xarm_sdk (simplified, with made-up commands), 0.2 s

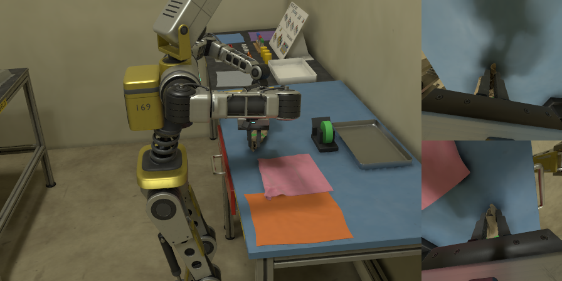R 300 101 909, 3 15 -99, -98 22 0, 20. L 346 257 910, -5 -21 -98, 98 -22 -1, 10. Base. Camera 67 -1479 1713, 4 90 -44, 100 -7 -6
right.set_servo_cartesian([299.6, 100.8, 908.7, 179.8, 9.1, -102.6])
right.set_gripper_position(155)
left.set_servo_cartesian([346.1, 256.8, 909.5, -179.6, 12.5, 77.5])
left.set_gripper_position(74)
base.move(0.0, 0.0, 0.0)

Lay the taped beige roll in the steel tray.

right.set_servo_cartesian([300.7, 99.6, 924.1, 180.1, 9.0, -101.8])
right.set_gripper_position(114)
left.set_servo_cartesian([347.3, 256.2, 926.8, -180.2, 12.6, 78.2])
left.set_gripper_position(54)
